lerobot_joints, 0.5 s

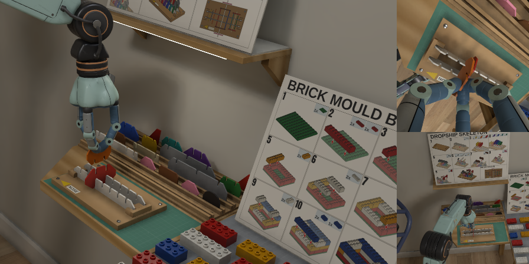R joints -7 2 97 -8 63 68, 477 30 858, 8 -8 -99, 53 -84 11, 0, tips 0 -10 145, 5 3 145, -5 3 145. Torso joints 23. Base. Camera 338 -958 1322, 31 87 -39, 95 -29 10
{"j1.pos": -7.3, "j2.pos": 2.4, "j3.pos": 97.4, "j4.pos": -7.9, "j5.pos": 62.5, "j6.pos": 67.8, "grip.pos": 0, "thumb_x.pos": 0.0, "thumb_y.pos": -9.8, "thumb_z.pos": 145.4, "index_x.pos": 4.8, "index_y.pos": 2.5, "index_z.pos": 145.2, "middle_x.pos": -4.5, "middle_y.pos": 2.7, "middle_z.pos": 144.9, "t1.pos": 22.7, "forward.pos": 0.0, "left.pos": 0.0, "turn_left.pos": 0.0}

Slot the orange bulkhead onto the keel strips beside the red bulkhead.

{"j1.pos": -7.9, "j2.pos": 2.5, "j3.pos": 100.2, "j4.pos": -8.7, "j5.pos": 61.3, "j6.pos": 72.4, "grip.pos": 30, "thumb_x.pos": 0.0, "thumb_y.pos": 20.8, "thumb_z.pos": 123.4, "index_x.pos": -29.2, "index_y.pos": -17.3, "index_z.pos": 108.2, "middle_x.pos": 29.3, "middle_y.pos": -16.9, "middle_z.pos": 108.3, "t1.pos": 22.7, "forward.pos": -0.1, "left.pos": 0.1, "turn_left.pos": 0.0}
